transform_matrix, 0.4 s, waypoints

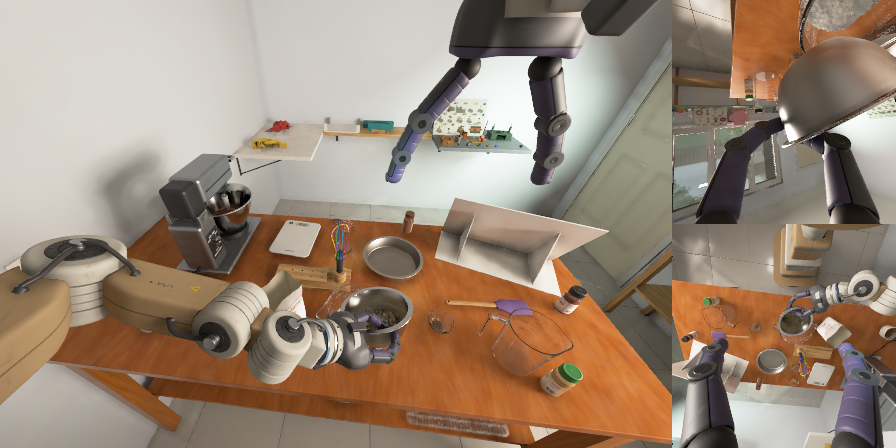R 334 -125 613, 0 0 -100, 0 100 0, 126, tips 0 -74 146, 0 74 147. L 344 -97 272, 37 -75 -54, 92 39 9, 0, tips 0 8 145, 0 -5 145. Base. Head 1 38. Camera 102 2 725, 79 2 -62, 3 -100 0
right matrix: -1.000 0.000 -0.002 0.334 0.000 1.000 0.000 -0.125 0.002 0.000 -1.000 0.613; gripper: 0.126; thumb: 0.000 -0.074 0.146; index: 0.000 0.074 0.147
left matrix: -0.149 0.916 0.373 0.344 0.529 0.393 -0.752 -0.097 -0.835 0.085 -0.543 0.272; gripper: 0.000; thumb: 0.000 0.008 0.145; index: 0.000 -0.005 0.145
base: 0.000 0.000 0.000
head: 0.025 0.661

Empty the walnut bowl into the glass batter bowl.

left matrix: -0.238 0.903 0.358 0.349 0.479 0.430 -0.765 -0.101 -0.845 -0.011 -0.535 0.276; thumb: 0.000 -0.019 0.128; index: 0.000 0.032 0.116
